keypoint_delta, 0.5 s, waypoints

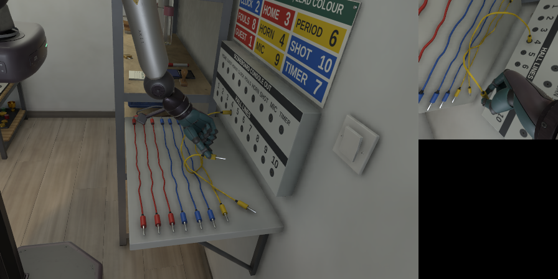R 60 457 695, 60 62 -51, 33 39 86, 3, tips 16 33 124, 16 57 126, 7 46 62, -10 43 55, -22 42 50. Base. Camera 607, 7 51 86, 99 -13 0

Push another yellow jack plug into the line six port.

R508495589533492532518495523t502516495i503483494m500500500r500500501l500500501 B500500500
